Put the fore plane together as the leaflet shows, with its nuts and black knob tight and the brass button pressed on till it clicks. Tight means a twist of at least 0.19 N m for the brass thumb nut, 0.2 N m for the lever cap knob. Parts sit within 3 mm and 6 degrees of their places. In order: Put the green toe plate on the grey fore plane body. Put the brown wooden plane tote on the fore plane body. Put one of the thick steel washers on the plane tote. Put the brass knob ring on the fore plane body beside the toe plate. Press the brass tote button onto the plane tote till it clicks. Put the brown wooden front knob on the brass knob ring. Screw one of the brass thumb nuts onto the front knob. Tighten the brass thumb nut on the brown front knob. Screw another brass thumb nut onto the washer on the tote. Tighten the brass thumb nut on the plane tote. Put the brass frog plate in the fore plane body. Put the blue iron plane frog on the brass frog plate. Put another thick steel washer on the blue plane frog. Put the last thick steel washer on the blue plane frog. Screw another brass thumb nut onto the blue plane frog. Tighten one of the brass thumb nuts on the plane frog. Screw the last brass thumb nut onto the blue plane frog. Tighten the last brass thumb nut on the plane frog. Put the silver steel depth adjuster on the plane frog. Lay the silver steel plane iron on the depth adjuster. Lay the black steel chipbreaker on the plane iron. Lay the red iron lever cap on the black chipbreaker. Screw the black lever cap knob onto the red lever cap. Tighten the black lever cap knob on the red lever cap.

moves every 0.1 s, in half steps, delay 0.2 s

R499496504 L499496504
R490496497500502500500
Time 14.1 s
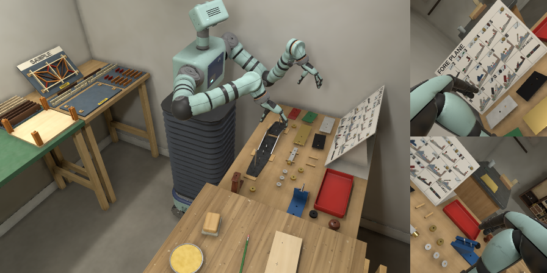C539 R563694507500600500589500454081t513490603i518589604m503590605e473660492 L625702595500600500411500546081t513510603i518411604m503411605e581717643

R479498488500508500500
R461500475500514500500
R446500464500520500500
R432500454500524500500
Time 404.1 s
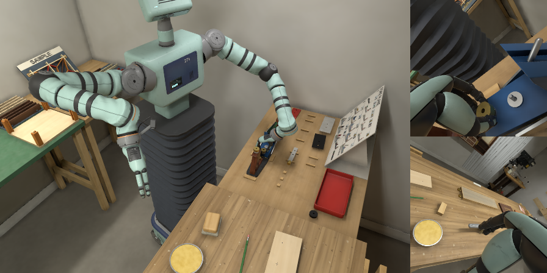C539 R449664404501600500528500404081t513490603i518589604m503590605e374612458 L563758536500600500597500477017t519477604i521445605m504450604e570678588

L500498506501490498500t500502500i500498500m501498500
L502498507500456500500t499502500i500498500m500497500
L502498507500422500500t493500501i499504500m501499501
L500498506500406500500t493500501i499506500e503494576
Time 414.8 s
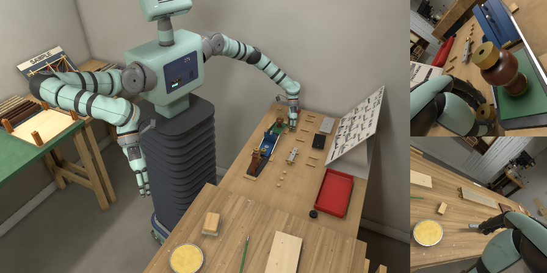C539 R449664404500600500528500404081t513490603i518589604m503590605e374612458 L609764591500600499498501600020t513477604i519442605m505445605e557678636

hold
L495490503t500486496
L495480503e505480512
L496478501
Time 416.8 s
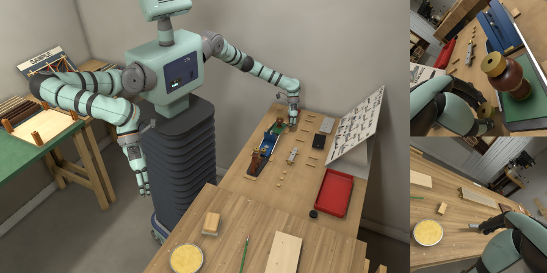C539 R449663404501600500528500404081t513490603i518589604m503590605e374612458 L609761591500600499498501600019t513476604i520443605m506446605e548689635

hold
L499496502
L499492502
L498482499500496500500
L498468499500492500500
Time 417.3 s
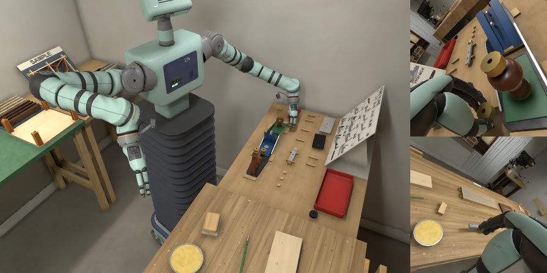C539 R449663404500600500528500404081t513490603i518589604m503590605e374612458 L609761591500600500498500600019t513476604i520443605m506446605e548689636

L498454501500486500500e487486530
L496440499500480500500t501490498
L487424488500472500500t501489497i499505499m499507498
L471420471500462500500t501487496i499506499m499508497
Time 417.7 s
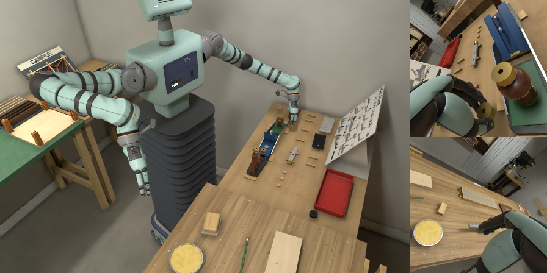C539 R449663404500600500528500404081t513490603i518589604m503590605e374612458 L609751591500600500487500599019t513476604i520443605m506446605e545685643

L445440443500456500500t502486496
L423466420498456501500t502485496e481490524
L414484409498460501500i499507498e471534498
L415492405498460499500t501486496e466568474
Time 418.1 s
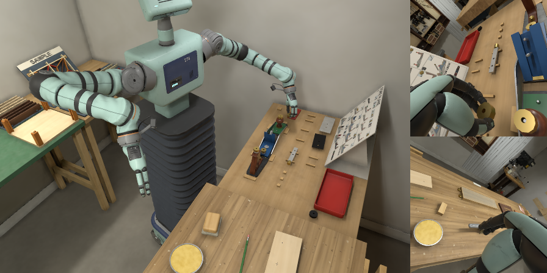C539 R449663405500600500528500404081t513490603i518589604m503590605e374612458 L600739582501600502461499592018t513476604i520443605m505447605e541678652

L418496408498460499500e459586453
L423500414498462501500e453592437
L429506422498464499500
L440514433498466499500
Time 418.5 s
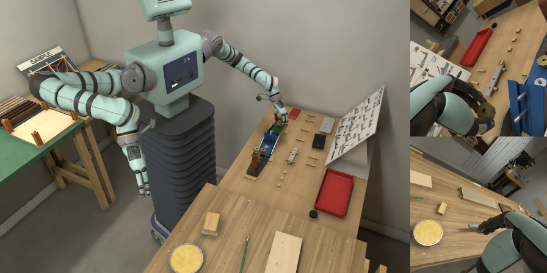C539 R449663404500600500528500404081t513490603i518589604m503590605e374612458 L580739559500600500433500574018t514476604i520443605m505447605e532696643

L459532453500468500500
L476546475500474500500
L490548491500482500500
L498540501500490500500
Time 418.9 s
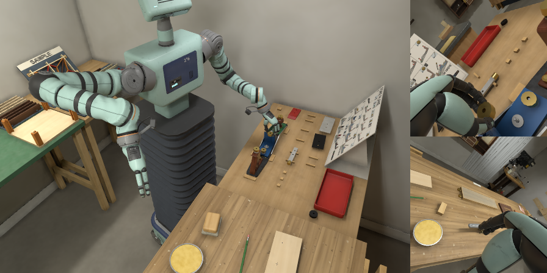C539 R449664404501600500528500404081t513490603i518589604m503590605e374612458 L571744548500600500418500558018t514476604i520443605m505447605e521709628

L499528504
L501518502t499489497i499505499m500506498
Lt499491497m500505498
hold
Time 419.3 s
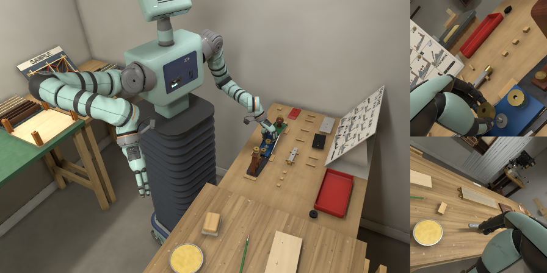C539 R449664404501600500528500404081t513490603i518589604m503590605e374612458 L570752547500600500415500552018t514476604i520443605m505447605e518710627

hold
L499498502500498500500
hold
L497498503
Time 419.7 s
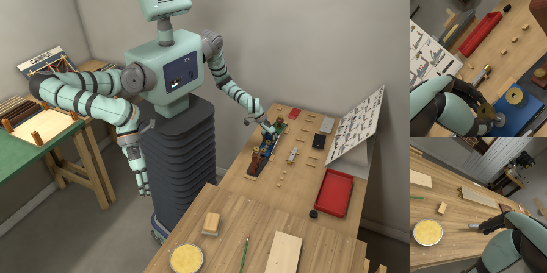C539 R449664404501600500528500404081t513490603i518589604m503590605e374612458 L570753547500600500414500552018t512476604i520443605m505447605e518710627

L495500505
L495502505
L498504501
L500504500
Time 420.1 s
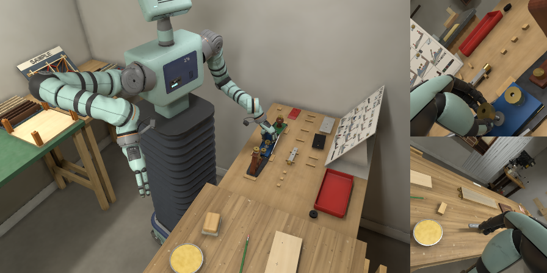C539 R449664404501600500528500404081t513490603i518589604m503590605e374612458 L569754548500600500414500551018t512476604i520443605m505447605e517710627

hold
hold
L501498502
hold
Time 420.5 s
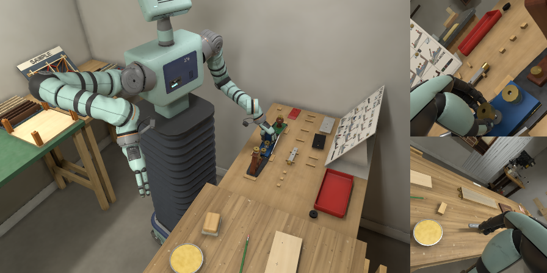C539 R449664404501600500528500404081t513490603i518589604m503590605e374612458 L569754548500600500414500551018t512476604i520443605m505447605e517711627

hold
L499500502
L499502502499500502500
L501504502
L501504502
L499506502
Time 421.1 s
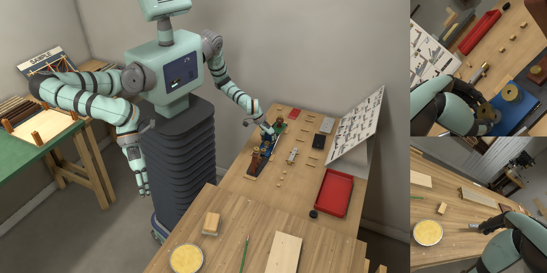C539 R449664404501600500528500404081t513490603i518589604m503590605e374612458 L569755548500600500414500551018t512476604i520443605m505447605e517710627

L499506502
hold
hold
Lt501489497
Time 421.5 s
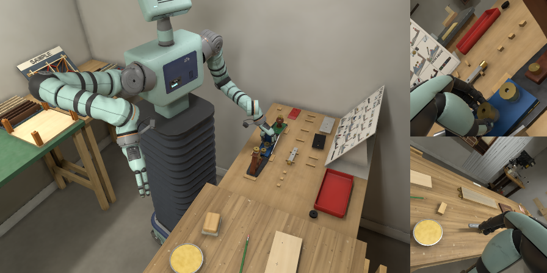C539 R449664404501600500528500404081t513490603i518589604m503590605e374612458 L569757548499600500414500551018t512476604i520444605m505447605e517711627

Lt501487497i500506499m500506498
L502498501t501485495i499507498
L504500501
Lt501486496m500506498
Lt501484496m500507498
Lt501484495
hold
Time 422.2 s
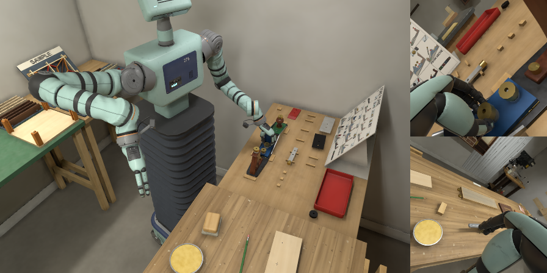C539 R448664404501600500528500404081t513490603i518589604m503590605e374612458 L569757548500600500414500551017t512477604i520445605m505449605e517711627

Lt502483495
L504500501500512500500t502482494i499507498
L502500501499550498500e570456545
L502500501498584499500m500506497
L500500500499598502500
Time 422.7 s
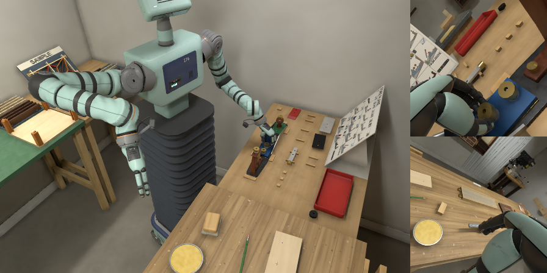C539 R448664404501600500528500404081t513490603i518589604m503590605e374612458 L569757548501600500424501565017t513477604i520445605m505449605e524707632

L502500501499586502500t501488497i500505499m500505498
L500500500499544502500t500498500i500501500m500502500
L496500499499498502500t499501500i500499500m500499500
L494500498499454504500t498501500i500498500
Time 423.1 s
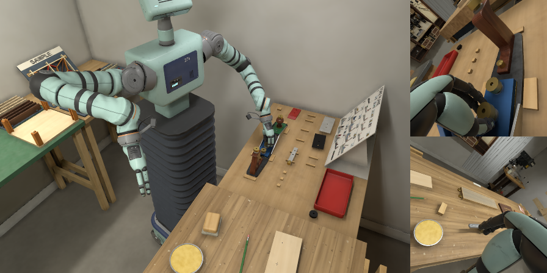C539 R449663404500600500528500404081t513490603i518589604m503590605e374612458 L569757547501600500470500595018t514477605i520444605m505449605e546690637

L494500500499418502500t500501499i500497500m500497500
L498498501498402499500t501501499i500497500m500497500
L499496502498398499500t501498500i500503501m500501500
L499498502500398500500t501499500m500501500
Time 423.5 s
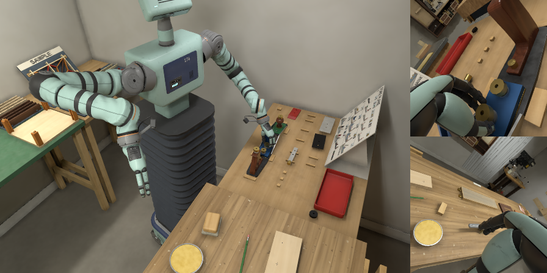C539 R449663404500600500528500404081t513490603i518589604m503590605e374612458 L569757547499600499427500568025t512481604i520441605m505445605e526705632

L498498501502410499500t500500501
L498498499502448499500i500507500m500499500e447524437
L500498500502494499500t500499500i500504499m500501499
L501498502501546498500t501492498i499505498m500505498e556478559
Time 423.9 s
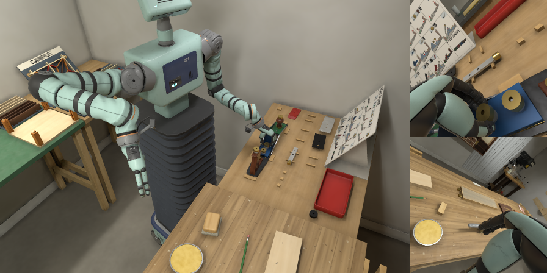C539 R448664404501600500528500404081t513490603i518589604m503590605e374612458 L569757547500600499401500515023t512481605i520446606m505445606e506716614

L501498504501586498500t501488497i499506498m500507498
L499498504500600500500t501487497
L499498502499602502500t500487497i499507498
L498498501499604502500t500486496i499509497m500506497
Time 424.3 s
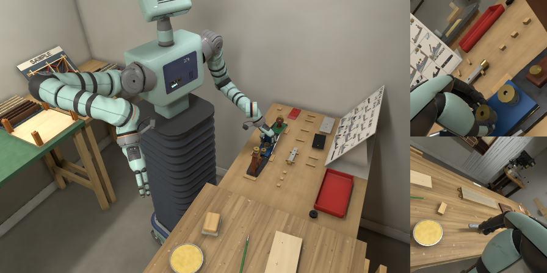C539 R449663404501600500528500404081t513490603i518589604m503590605e374612458 L569757547501600500422501563020t513479604i520446606m505447605e524707630

L499498502499590502500t500491498i499506498m500504498
L503498505499546504500t501498500i500501500m500501500
L501496504499498504500t501501500i500499500m500499500
L498498501499452502500t500502500i500498500m500498500
